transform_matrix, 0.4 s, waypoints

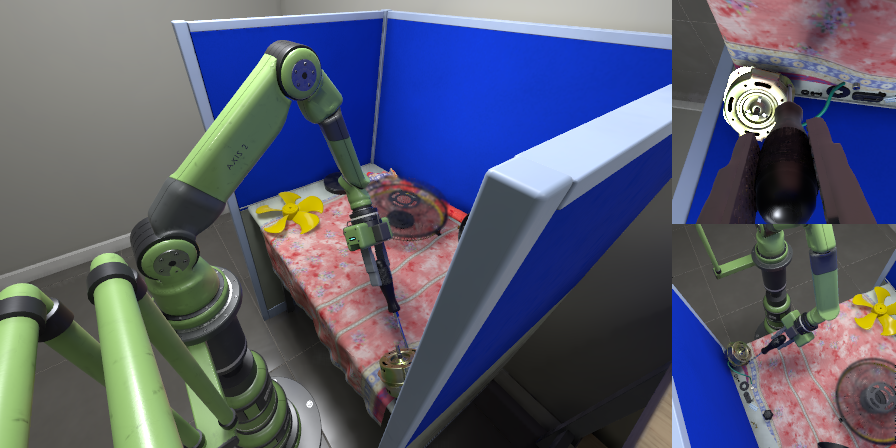R 349 -143 140, -14 -69 -71, 93 15 -33, 31. Camera 47 -410 646, 42 63 -65, 83 -56 0
matrix: -0.328 0.934 -0.142 0.349 0.712 0.146 -0.687 -0.143 -0.621 -0.327 -0.713 0.140; gripper: 0.031

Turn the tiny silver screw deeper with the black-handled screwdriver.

matrix: 0.513 0.854 -0.093 0.354 0.594 -0.431 -0.680 -0.143 -0.620 0.293 -0.728 0.139; gripper: 0.000
